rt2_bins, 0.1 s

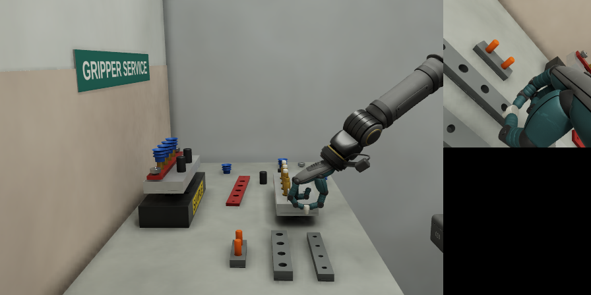R 528 112 87, 8 0 -100, 100 0 8, 3, tips 15 27 91, 16 49 92, 6 37 57. Base. Camera 626 1023 413, 9 -98 -20, -100 -9 -3

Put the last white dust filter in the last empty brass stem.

0 130 111 133 128 128 128 255 128 128 128 128 127 127 128 128 128 128 128 128
